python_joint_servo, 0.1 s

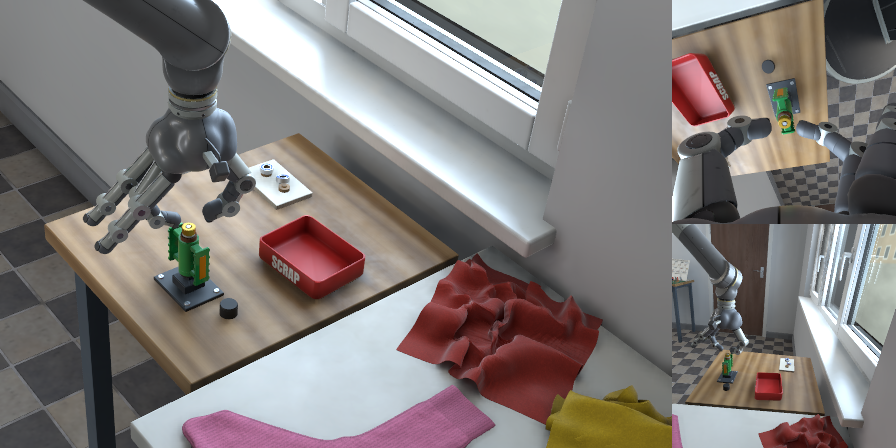R joints -34 34 -61 117 23 60 157, 508 -124 125, 0 0 -100, -75 66 0, 30, tips 0 -28 158, 30 124 157, 0 26 160, -30 124 157. Torso joints 669. Base. Camera -487 -713 1007, 74 29 -60, 42 -91 8
arm.servo_j([-0.595, 0.602, -1.058, 2.044, 0.396, 1.055, 2.734])
arm.gripper.move(0.030)
arm.move_thumb(0.000, -0.028, 0.158)
arm.move_index(0.030, 0.124, 0.157)
arm.move_middle(0.000, 0.026, 0.160)
arm.move_ring(-0.030, 0.124, 0.157)
torso.move(0.669)
base.move(0.000, 0.000, 0.000)

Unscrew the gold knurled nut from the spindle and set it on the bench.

arm.servo_j([-0.603, 0.625, -1.047, 2.051, 0.432, 1.032, 2.756])
arm.move_index(0.030, 0.124, 0.158)
arm.move_ring(-0.030, 0.124, 0.158)
